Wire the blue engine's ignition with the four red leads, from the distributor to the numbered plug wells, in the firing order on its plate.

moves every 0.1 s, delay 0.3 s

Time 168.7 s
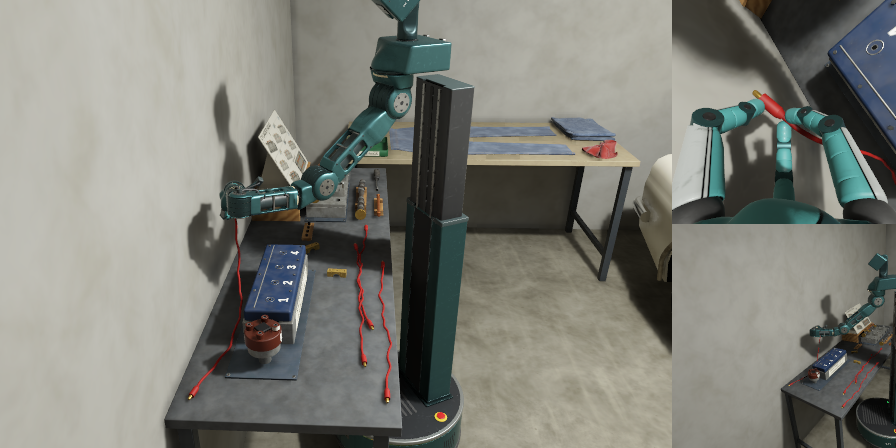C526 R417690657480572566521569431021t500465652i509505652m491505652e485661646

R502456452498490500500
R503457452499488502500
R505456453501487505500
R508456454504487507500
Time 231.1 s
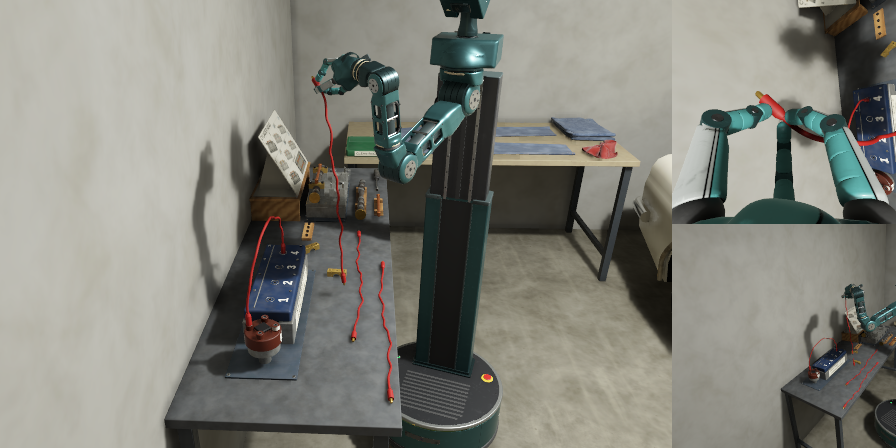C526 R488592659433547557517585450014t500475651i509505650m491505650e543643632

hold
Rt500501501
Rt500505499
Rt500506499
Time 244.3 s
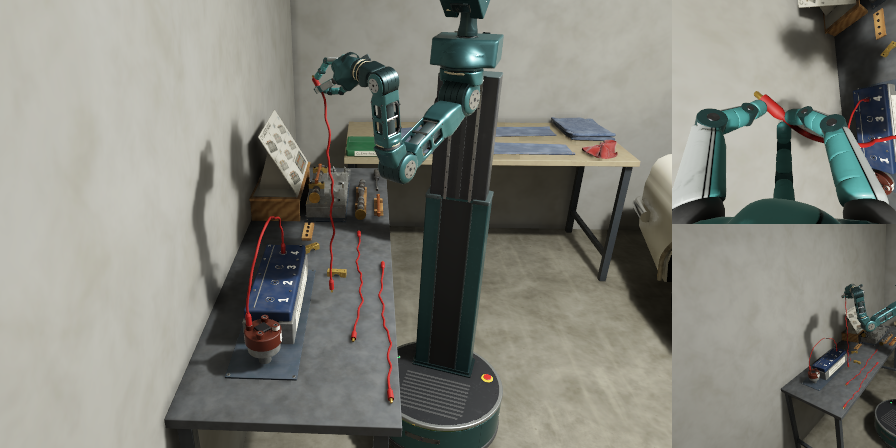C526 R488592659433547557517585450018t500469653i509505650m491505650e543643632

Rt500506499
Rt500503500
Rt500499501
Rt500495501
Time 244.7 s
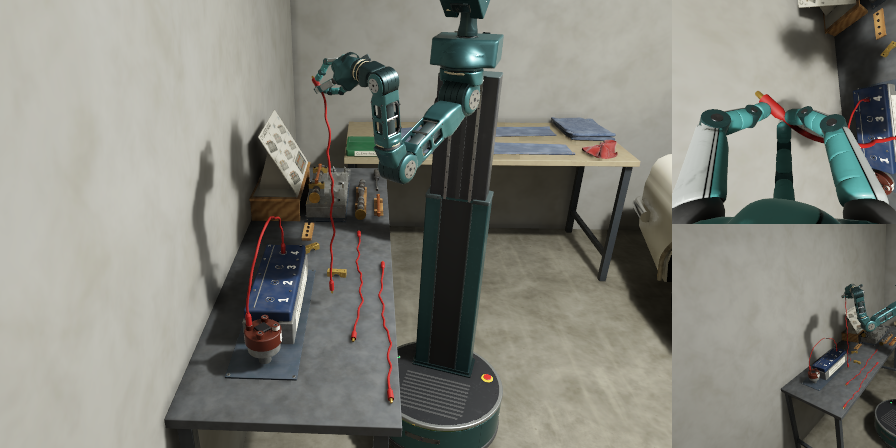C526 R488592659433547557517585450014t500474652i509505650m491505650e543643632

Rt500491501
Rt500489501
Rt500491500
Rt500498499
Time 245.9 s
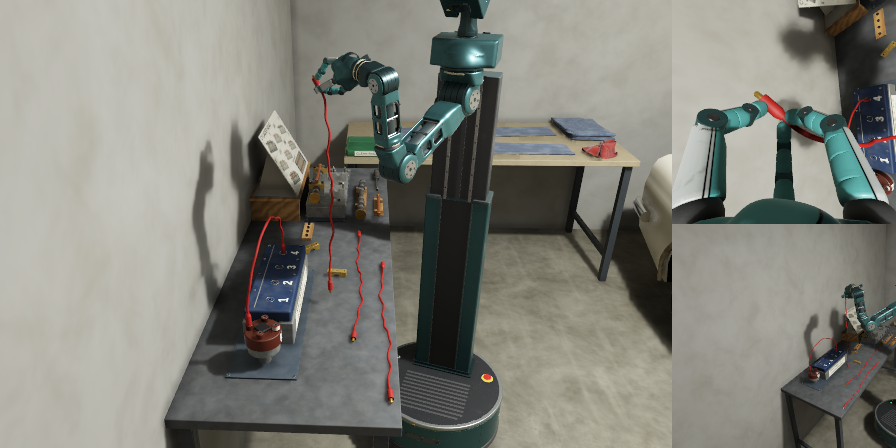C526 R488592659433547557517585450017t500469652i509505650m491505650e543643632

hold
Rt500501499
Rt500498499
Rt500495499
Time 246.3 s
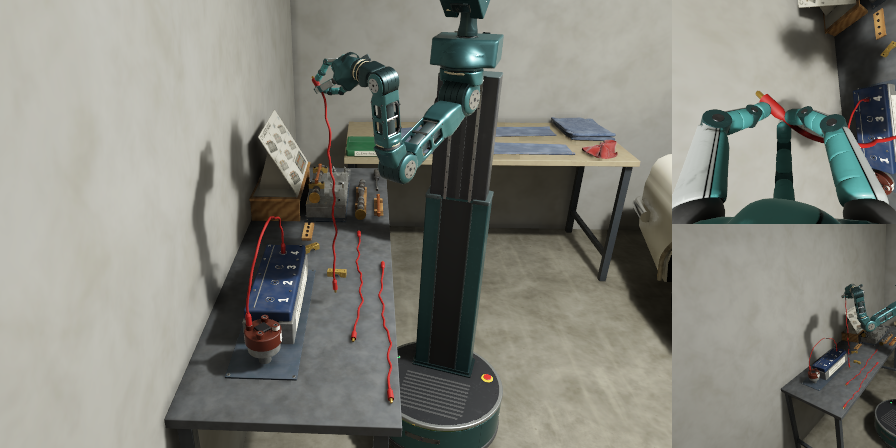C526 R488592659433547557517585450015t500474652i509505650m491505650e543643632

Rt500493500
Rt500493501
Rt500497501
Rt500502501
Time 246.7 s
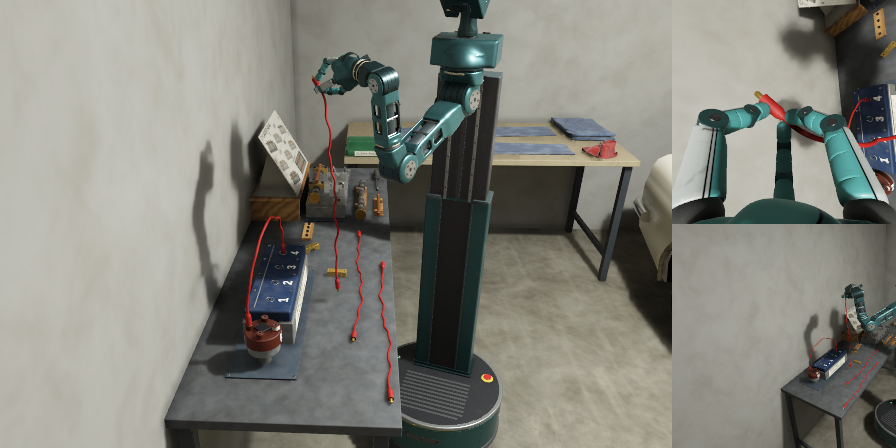C526 R488592659433547557517585450016t500471651i509505650m491505650e543643632

hold
Rt500503500
Rt500503500
Rt500504500
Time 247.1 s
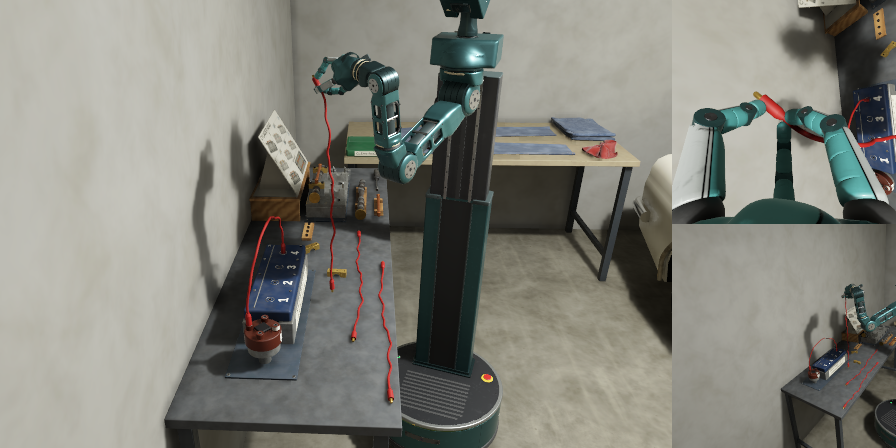C526 R488592659433547557517585450018t500468652i509505650m491505650e543643632

Rt500506499
Rt500506499
Rt500504499
Rt500501499
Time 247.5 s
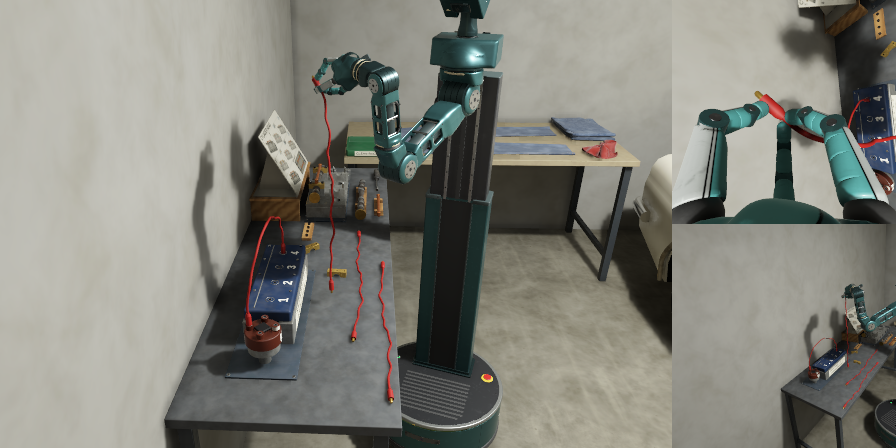C526 R488592659433547557517585450016t500471653i509505650m491505650e543643632

Rt500497500
Rt500494500
Rt500492501
Rt500492501
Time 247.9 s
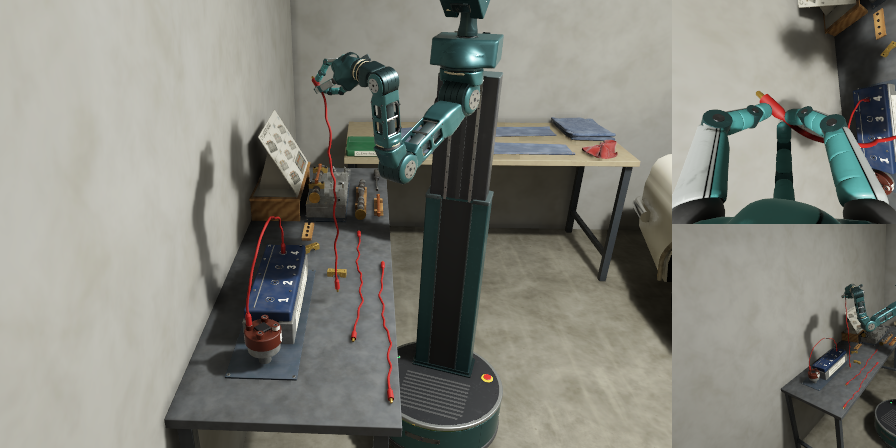C526 R488592659433547557517585450014t500475652i509505650m491505650e543643632

Rt500496501
Rt500502500
Rt500504500
Rt500504500
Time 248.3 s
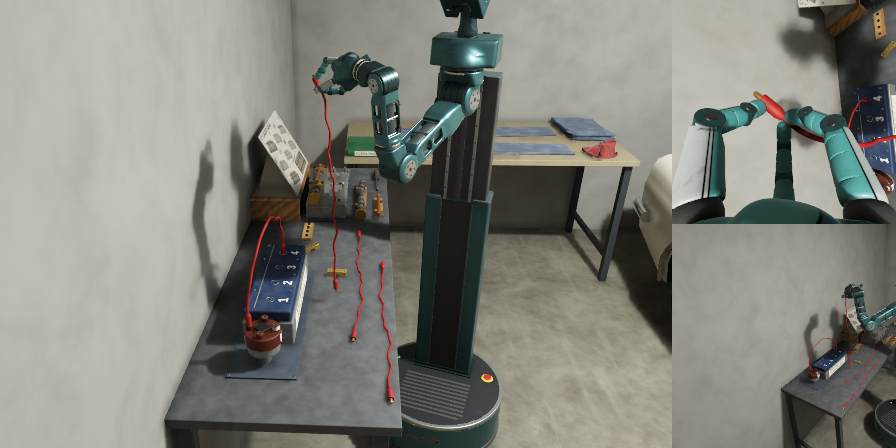C526 R488592659433547557517585450020t500466652i509505650m491505650e543643632

Rt500503500
Rt500504500
Rt500505499
Rt500506499
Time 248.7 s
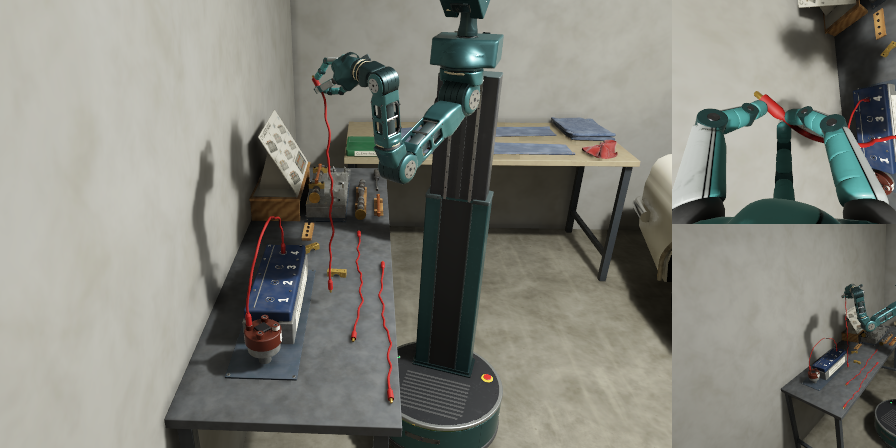C526 R488592659433547557517585450018t500469653i509505650m491505650e543643632

Rt500504498
hold
Rt500499499
Rt500495500
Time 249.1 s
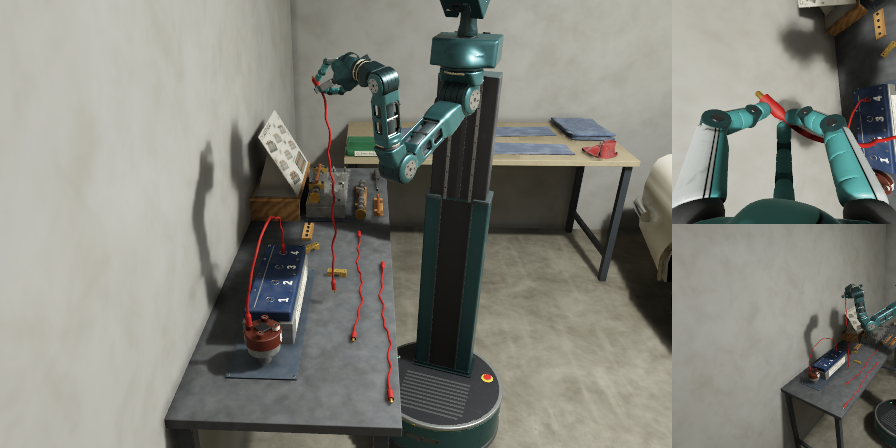C526 R488592659433547557517585450015t500474652i509505650m491505650e543643632

Rt500492501
Rt500492502
Rt500495502
Rt500501501
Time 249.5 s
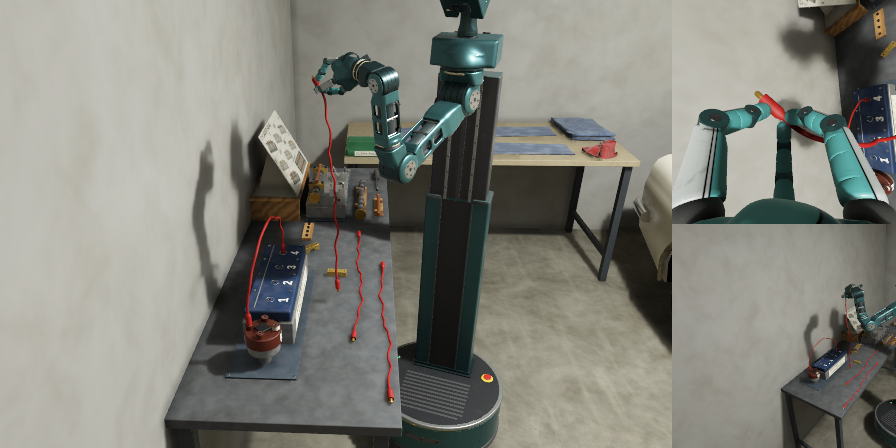C526 R488592659433547557517585450016t500472651i509505650m491505650e543643632

Rt500504500
hold
Rt500504499
Rt500505499
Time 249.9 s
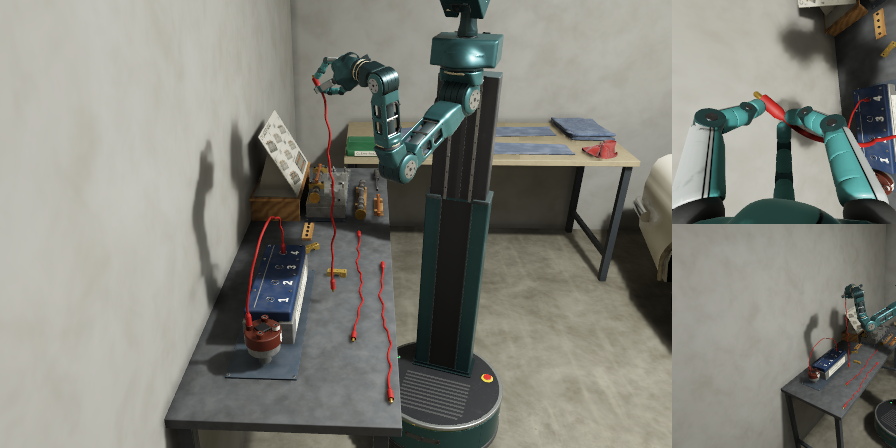C526 R488592659433547557517585450018t500468653i509505650m491505650e543643632

Rt500506498
Rt500506498
Rt500504499
Rt500501500
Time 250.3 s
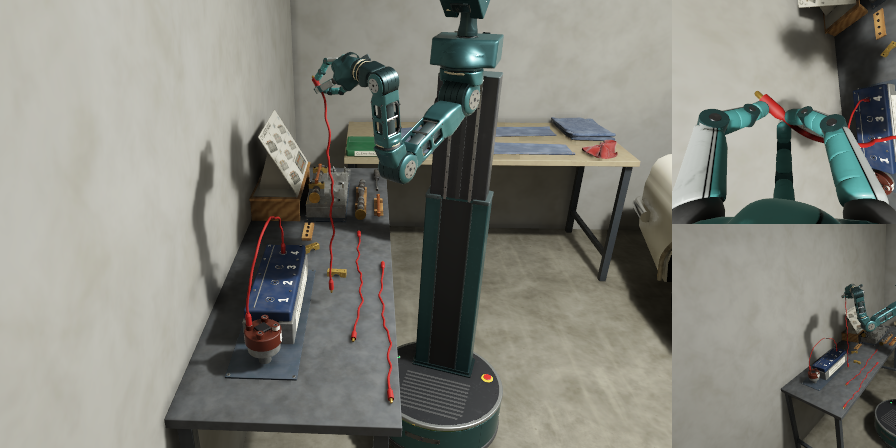C526 R488592659433547557517585450016t500472652i509505650m491505650e543643632

Rt500496501
Rt500493502
Rt500490502
Rt500491502
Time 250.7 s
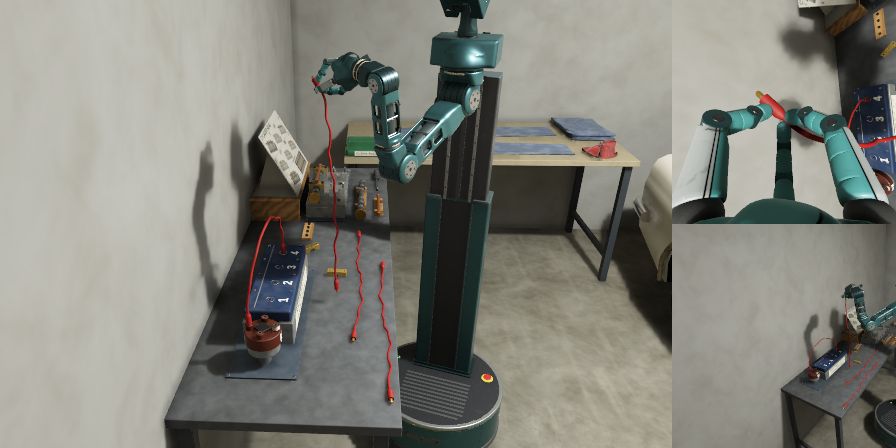C526 R488592659433547557517585450014t500475651i509505650m491505650e543643632

hold
Rt500502500
Rt500505499
Rt500506499
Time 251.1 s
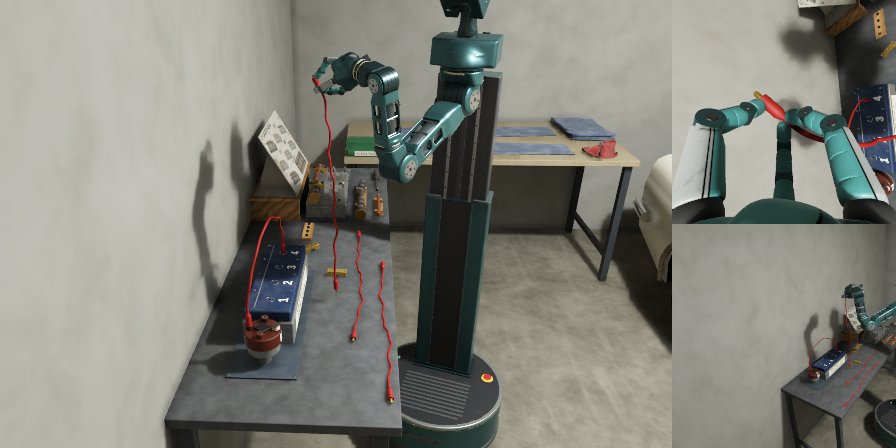C526 R488592659433547557517585450020t500465653i509505650m491505650e543643632

hold
Rt500505499
Rt500506498
Rt500507498
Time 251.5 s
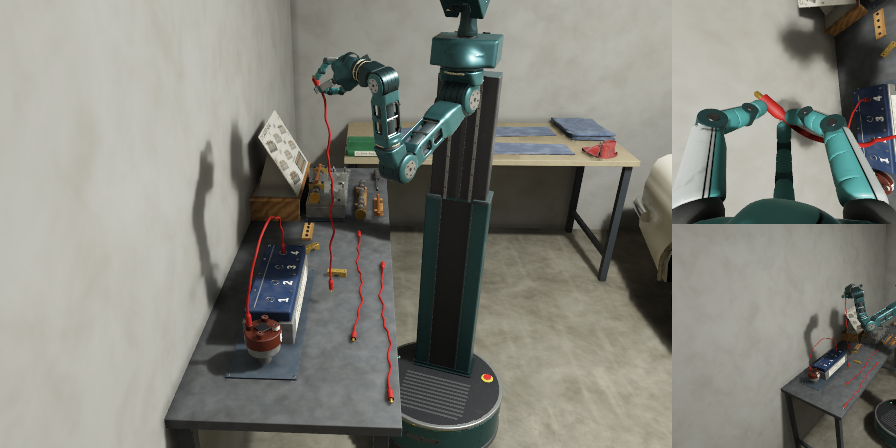C526 R488592659433547557517585450018t500469653i509505650m491505650e543643632

Rt500505498
Rt500502499
Rt500498500
Rt500494502
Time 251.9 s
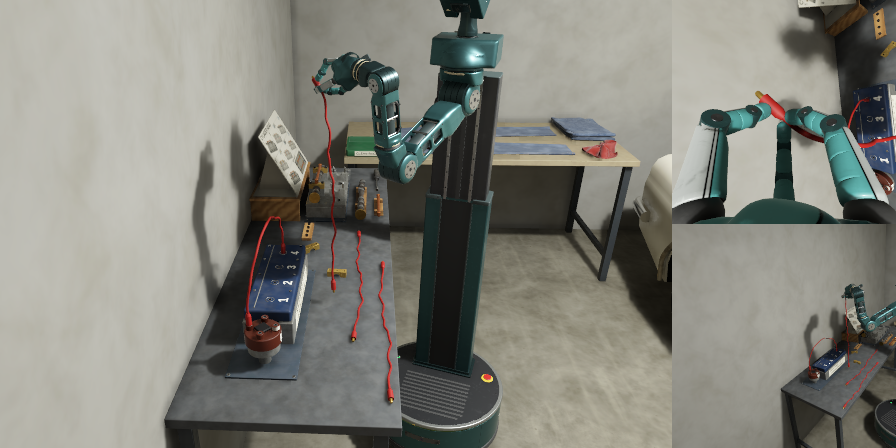C526 R488592659433547557517585450014t500475651i509505650m491505650e543643632

Rt500491503
Rt500490503
Rt500492502
Rt500498500
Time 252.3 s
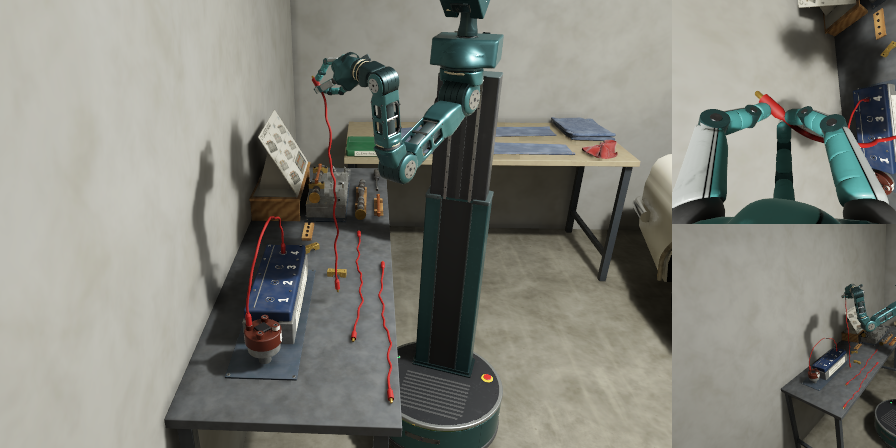C526 R488592659433547557517585450016t500472652i509505650m491505650e543643632

Rt500504499
Rt500506499
Rt500505499
Rt500504499
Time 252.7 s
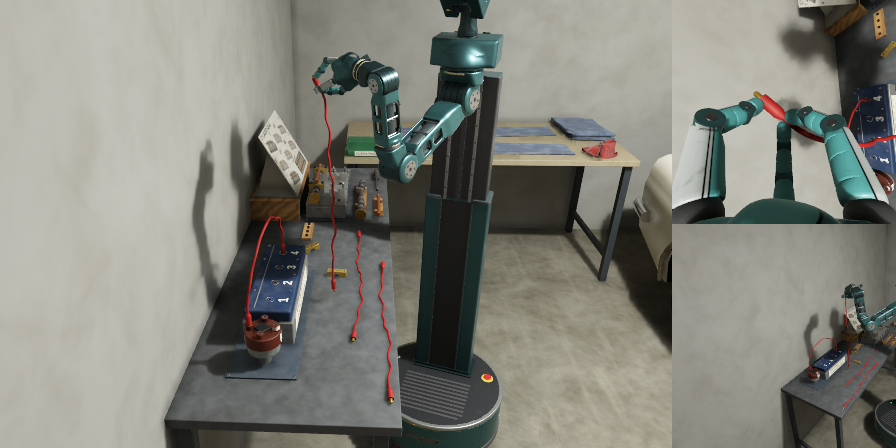C526 R488592659433547557517585450021t500464654i509505650m491505650e543643632

Rt500505498
Rt500506498
Rt500506498
hold
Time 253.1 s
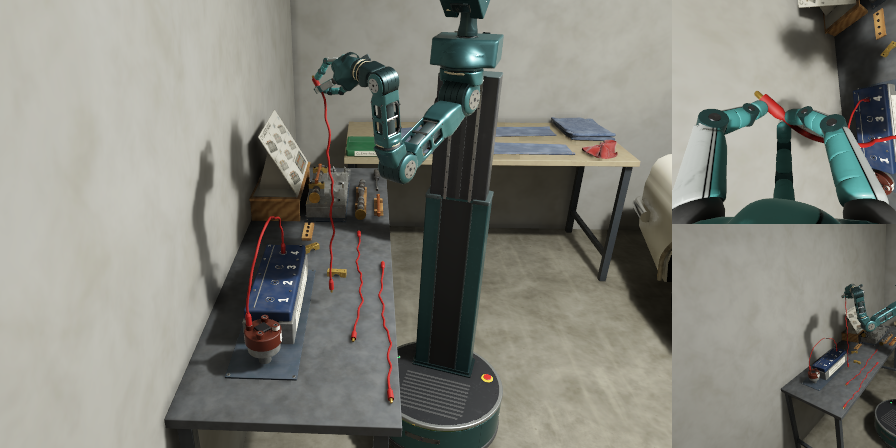C526 R488592659433547557517585450017t500470653i509505650m491505650e543643632

Rt500501500
Rt500497501
Rt500494502
Rt500491503
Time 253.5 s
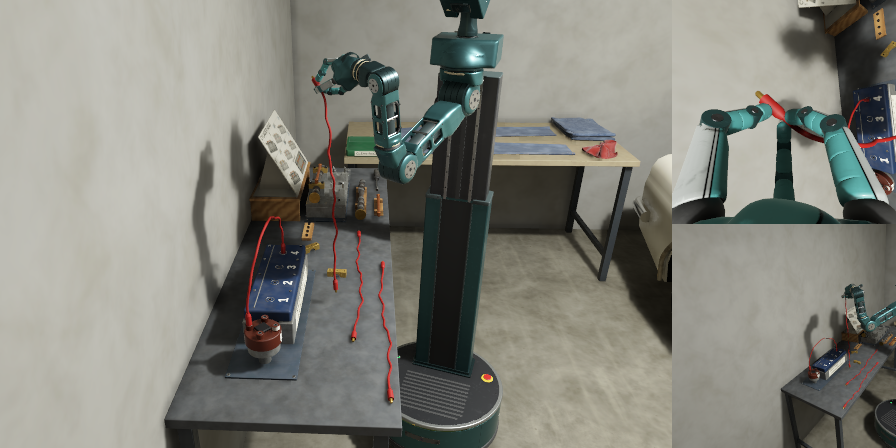C526 R488592659433547557517585450013t500475651i509505650m491505650e543643632

Rt500491502
hold
Rt500499500
Rt500504499
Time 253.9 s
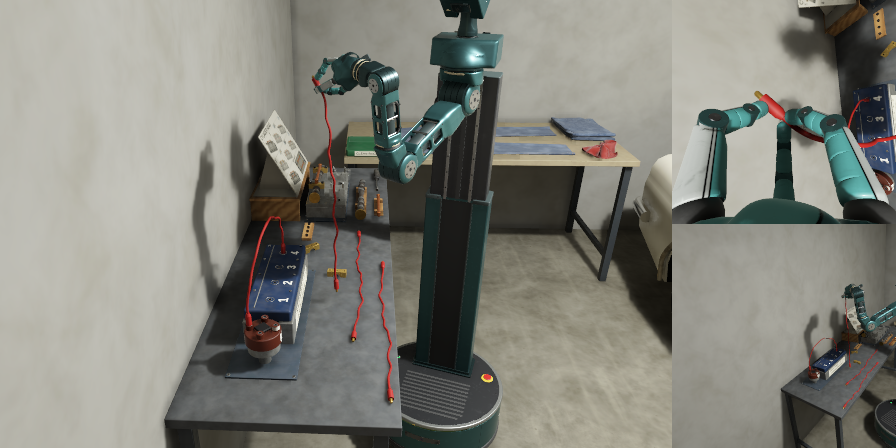C526 R488592659433547557517585450018t500468653i509505650m491505650e543643632

Rt500506499
hold
Rt500504499
Rt500505499
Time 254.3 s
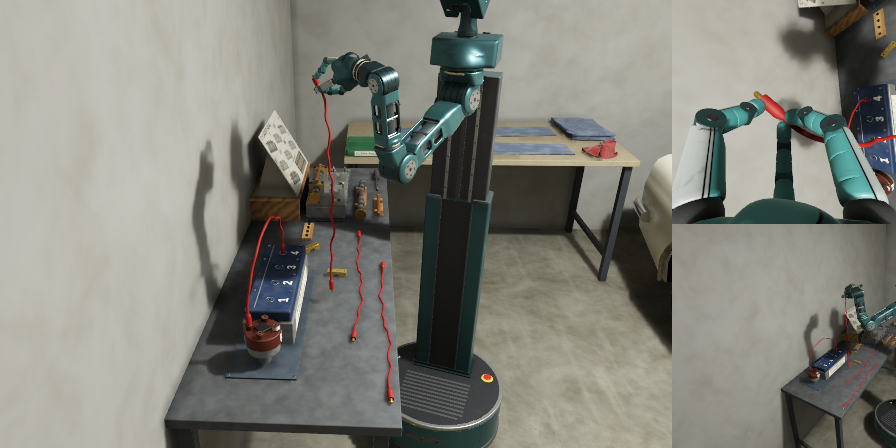C526 R488592659433547557517585450019t500467653i509505650m491505650e543643632

Rt500506498
hold
hold
Rt500499500
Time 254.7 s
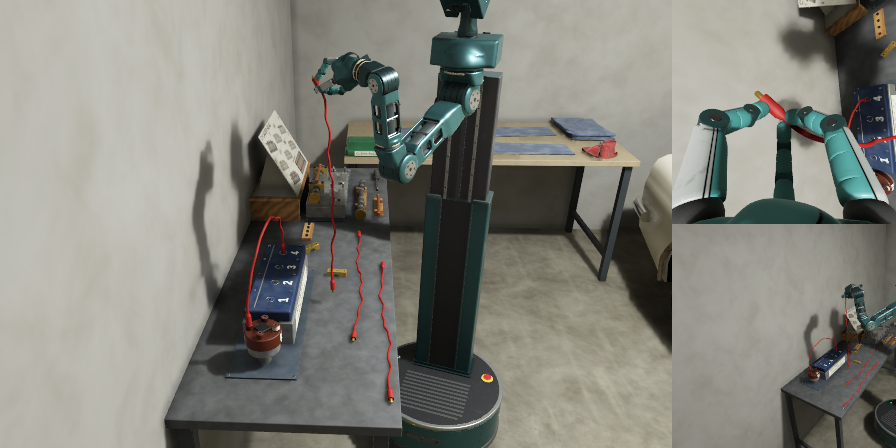C526 R488592659433547557517585450016t500472652i509505650m491505650e543643632

Rt500496500
Rt500494501
Rt500492502
hold
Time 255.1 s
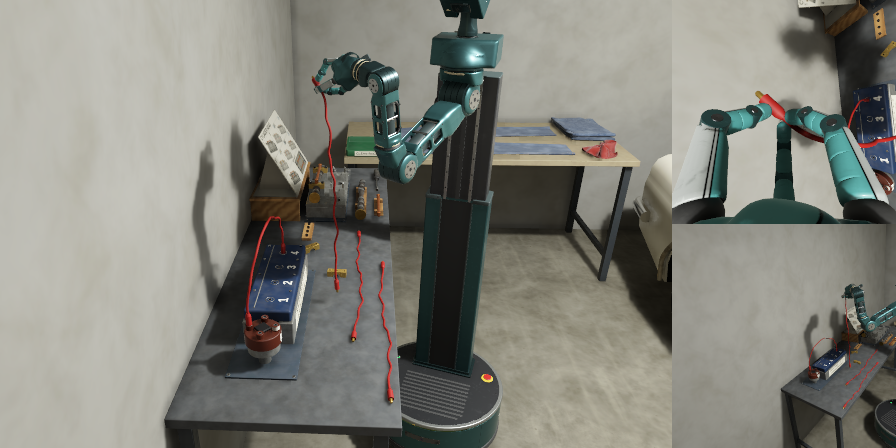C526 R488592659433547557517585450014t500474651i509505650m491505650e543643632

Rt500499501
Rt500503500
hold
Rt500503499
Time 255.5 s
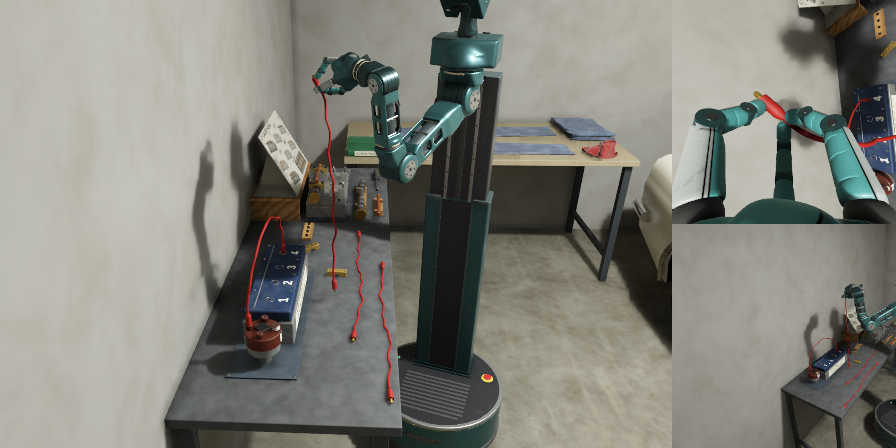C526 R488592659433547557517585450019t500466653i509505650m491505650e543643632

Rt500505499
Rt500506498
Rt500507498
hold
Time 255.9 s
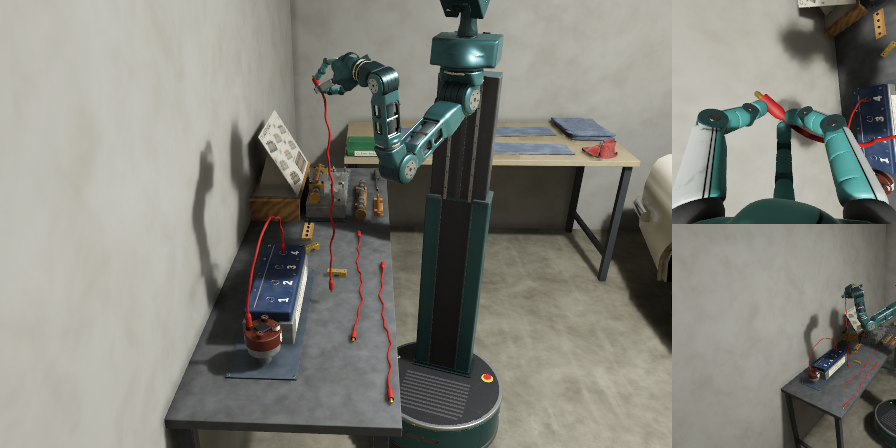C526 R488592659433547557517585450017t500469653i509505650m491505650e543643632

Rt500502500
Rt500497501
Rt500493502
Rt500490502
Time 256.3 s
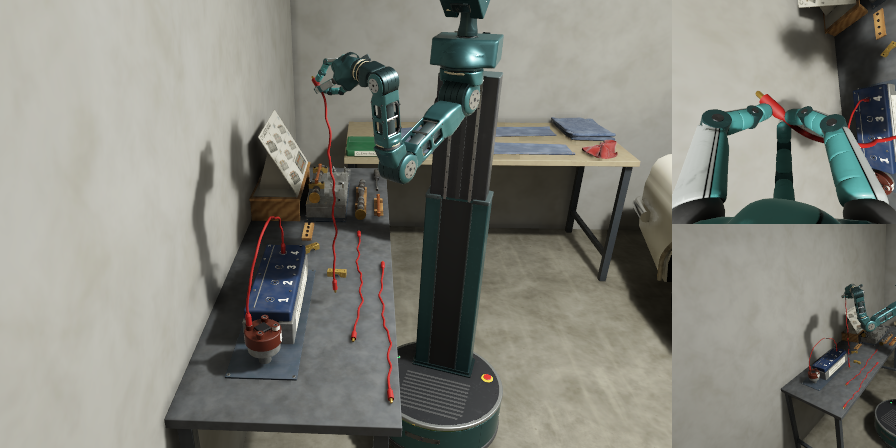C526 R488592659433547557517585450013t500476651i509505650m491505650e543643632

Rt500489502
Rt500493501
Rt500501500
Rt500506499
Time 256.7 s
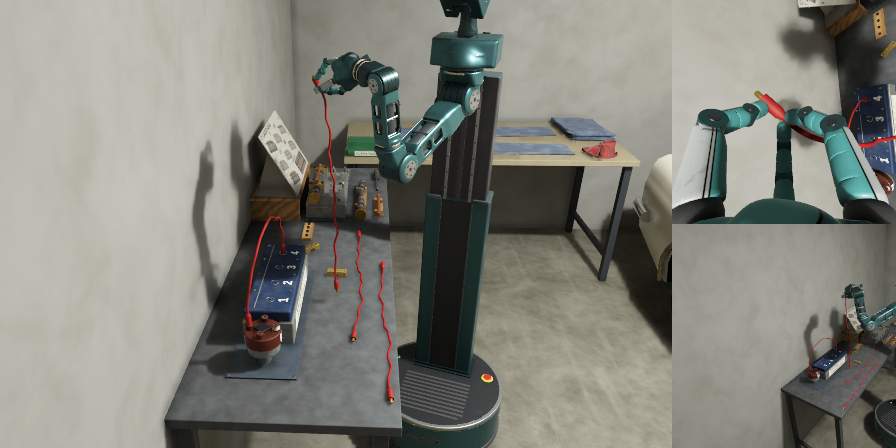C526 R488592659433547557517585450018t500468653i509505650m491505650e543643632

hold
Rt500504499
Rt500503499
Rt500504499
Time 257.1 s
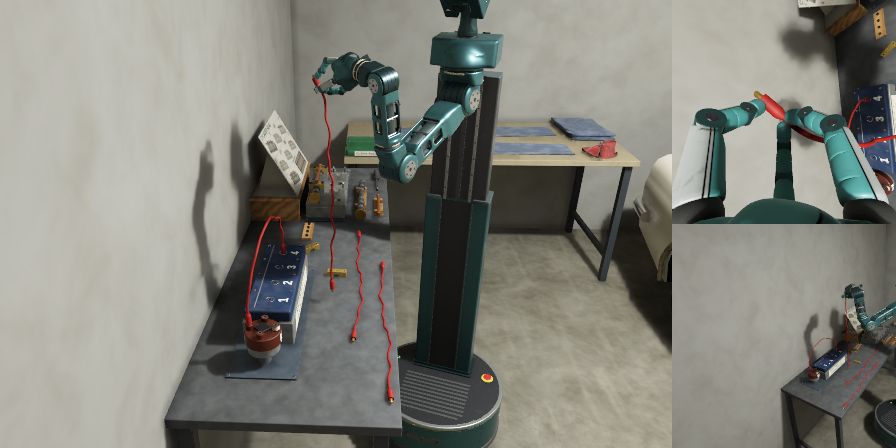C526 R488592659433547557517585450019t500467653i509505650m491505650e543643632

Rt500505499
Rt500505499
Rt500504500
Rt500502500
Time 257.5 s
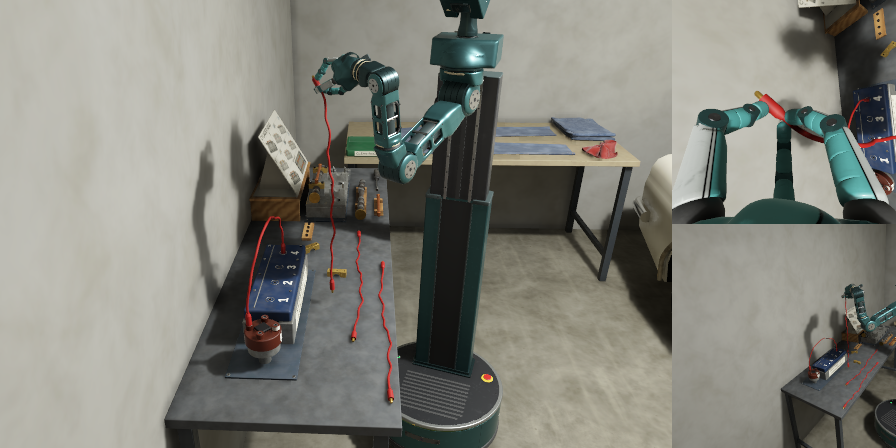C526 R488592659433547557517585450016t500471652i509505650m491505650e543643632

Rt500498501
Rt500495501
Rt500493501
Rt500492500
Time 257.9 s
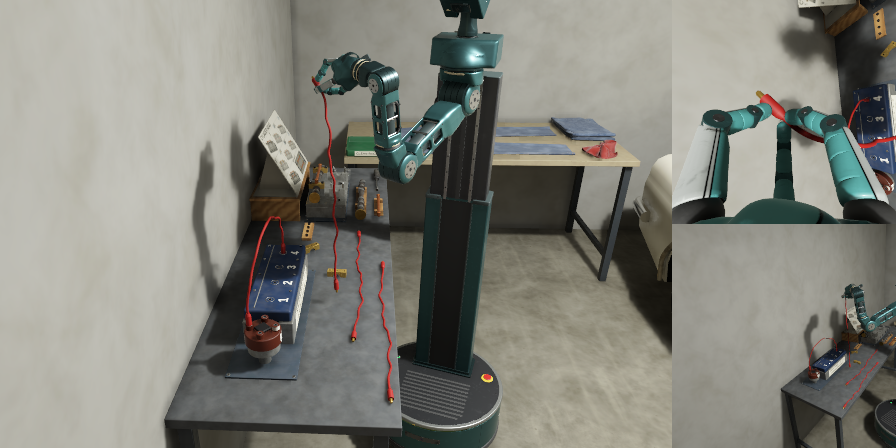C526 R488592659433547557517585450014t500474652i509505650m491505650e543643632

hold
Rt500499499
Rt500504500
hold
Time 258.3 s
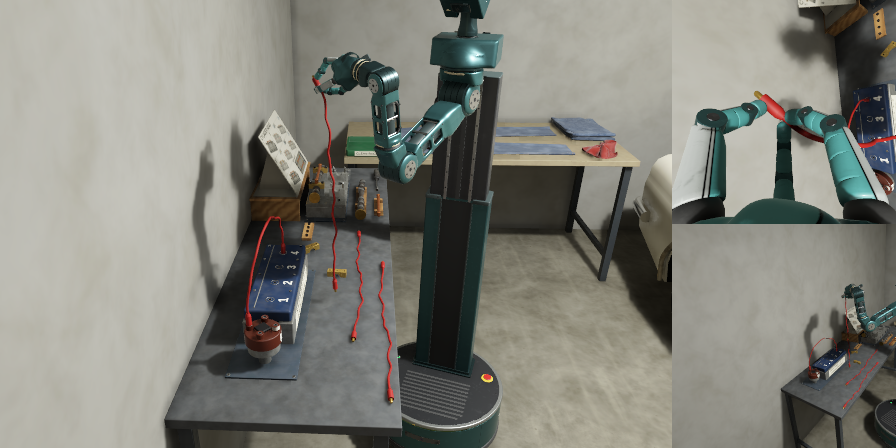C526 R488592659433547557517585450019t500467653i509505650m491505650e543643632

Rt500504500
Rt500502500
Rt500503500
Rt500504499
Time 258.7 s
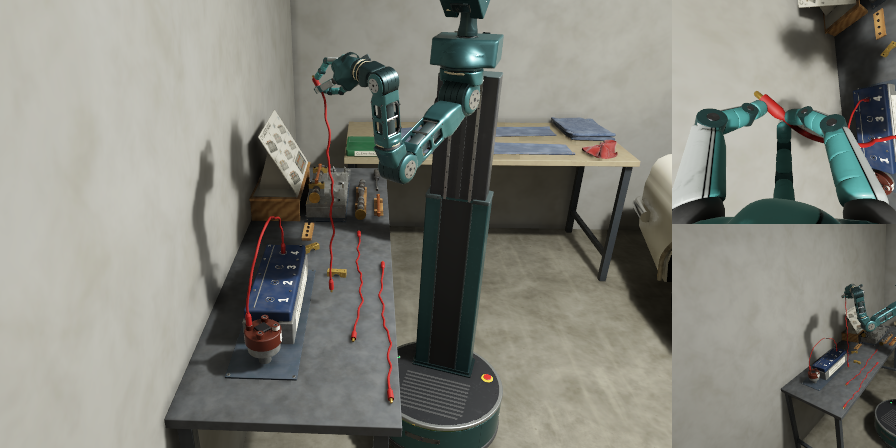C526 R488592659433547557517585450018t500469653i509505650m491505650e543643632

Rt500504499
hold
hold
Rt500499500
